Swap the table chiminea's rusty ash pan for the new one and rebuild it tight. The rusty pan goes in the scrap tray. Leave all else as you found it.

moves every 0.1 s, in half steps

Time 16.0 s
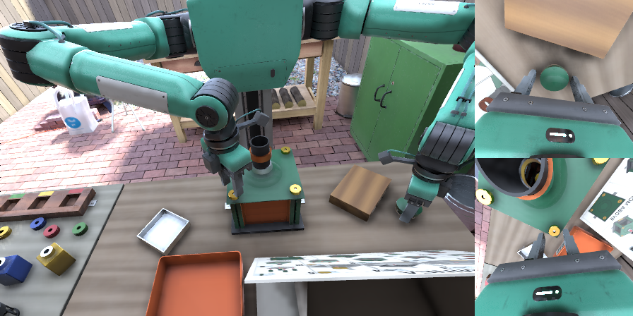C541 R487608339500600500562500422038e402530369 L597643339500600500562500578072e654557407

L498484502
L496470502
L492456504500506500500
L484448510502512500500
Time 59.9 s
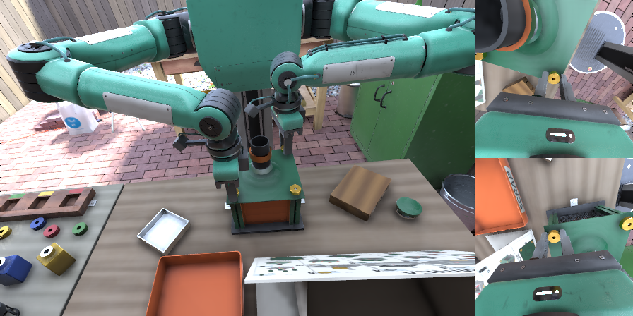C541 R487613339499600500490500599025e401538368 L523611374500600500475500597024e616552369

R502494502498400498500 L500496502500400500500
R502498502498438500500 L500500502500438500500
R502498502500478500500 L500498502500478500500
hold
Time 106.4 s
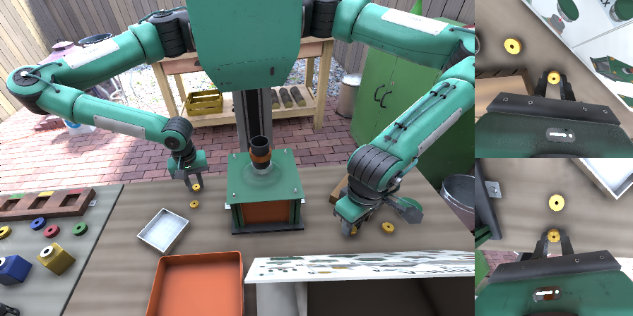C541 R453645376500600501403500476025e368556393 L557644328500600500413500451024e631565381

R500510502 L500508502
hold
hold
L500498502
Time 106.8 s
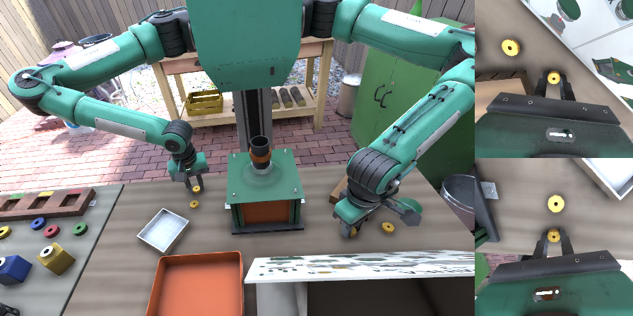C541 R452647376500600501403500476025e368557393 L557646328500600500413500451024e630566381

R500498502498500500514 L500498502500500500514
R500496502 L500496502
R500494502 L500494502
hold
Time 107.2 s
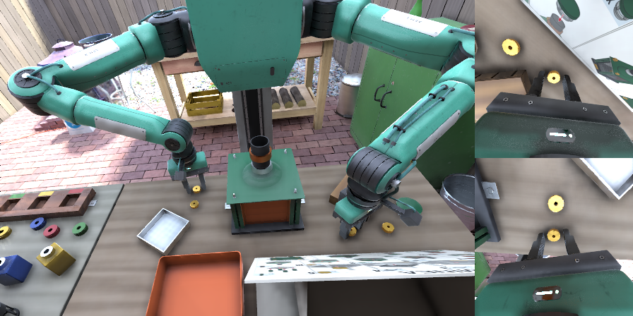C541 R452646376500600500403500476039e368556393 L557645328500600500413500451038e630566381

hold
hold
R500486502500500500526 L500486502500500500522
R500470500 L498470504
R492452494 L492450508500506500500
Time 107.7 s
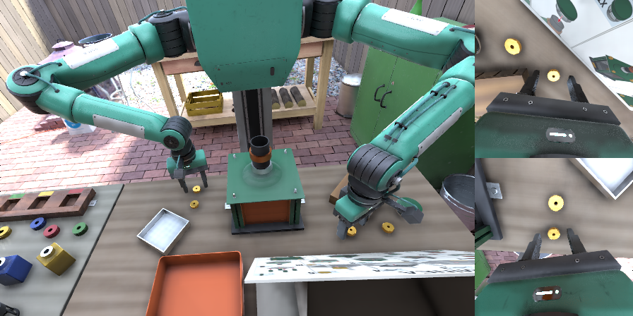C541 R452643375500600500403500476064e367555394 L557642328500600500413500451060e631565381

R484436486e488462514 L482434513500510500500
R475422477e481452521 L469420519500514502500e492464488
R465414467 L459412525500516500500
R461410463 L453406529500518500500
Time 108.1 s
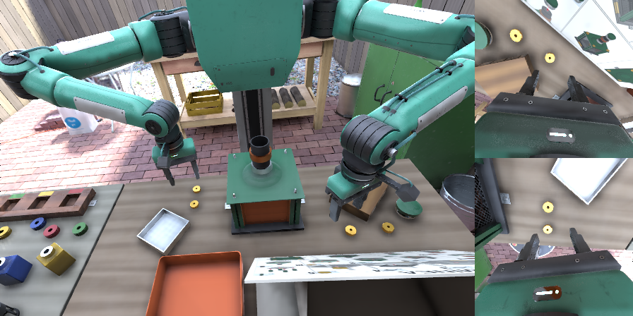C541 R447627370500600500403500476065e362546399 L551626331499600500408499460060e630557379

R461412463 L451406531500518500500
R467422467 L449408531500518500500
R473436473 L449410531500518500500e471458475
R481454479e500488506 L445412532502518500500e465454475
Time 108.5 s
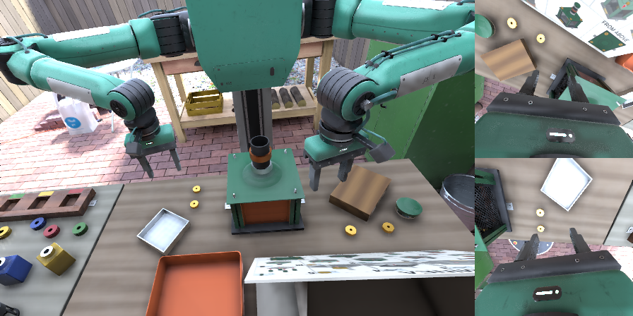C541 R440610362500600500403500476065e358539406 L540606338500600499404499473060e625549375

R486468488e500486504 L441416536502518500500
R492484496 L437420538500518500500
L435426540500518500500
L427440546500518500500
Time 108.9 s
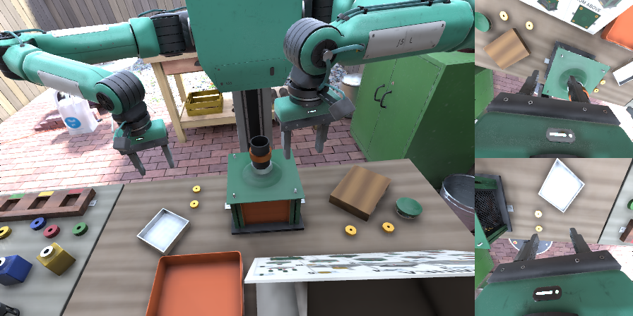C541 R438606360500600500403500476065e358537407 L526588346500600500401500487060e616540369

L421458548500516502500
L427480546500514502500
L439496540500512500500e445488480
L455504529500510500500e454496485
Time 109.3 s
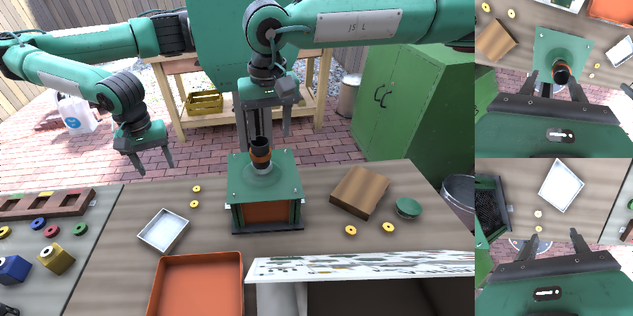C541 R438606360500600500403500476065e358538407 L509583355500600500400500498060e602535364

L471504519e470506489
L490502510502502502500e488506496
L500500504
hold
